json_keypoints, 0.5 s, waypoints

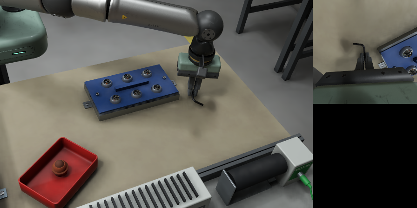R 527 536 21, 0 0 -100, -42 -91 0, 4. Camera 1154 51 751, -60 36 -71, 42 90 9
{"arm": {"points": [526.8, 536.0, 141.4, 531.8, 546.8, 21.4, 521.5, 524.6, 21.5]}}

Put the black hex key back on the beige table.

{"arm": {"points": [526.3, 535.9, 134.9, 536.0, 556.2, 15.0, 517.3, 516.0, 14.9]}}
